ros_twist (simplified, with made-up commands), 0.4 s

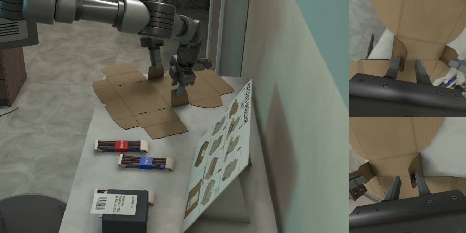R 611 -112 70, -1 40 -92, 2 -92 -40, 35. L 609 74 70, 0 -40 -92, 2 -92 40, 35. Base. Camera -102 -1604 1010, 36 76 -54, 91 -41 3

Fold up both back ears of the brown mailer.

right_twist: {linear: {x: -0.001, y: 0.076, z: -0.065}, angular: {x: -0.04, y: 0.01, z: 0.00}}
right_gripper: {position: 0.035}
left_twist: {linear: {x: 0.002, y: -0.076, z: -0.067}, angular: {x: 0.03, y: -0.01, z: 0.00}}
left_gripper: {position: 0.035}
cmd_vel: {linear: {x: 0.000, y: 0.000}, angular: {z: 0.000}}
